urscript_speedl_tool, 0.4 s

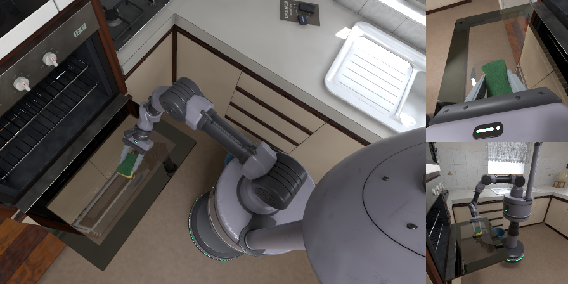R -210 1157 329, -36 71 -61, -86 0 51, 53. Camera 1939, 12 93 36, 99 -13 0

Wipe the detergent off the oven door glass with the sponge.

speedl(in_tool([0.129, -0.001, 0.129, 0.00, 0.00, 0.00]), a=5)
rq_move(137)
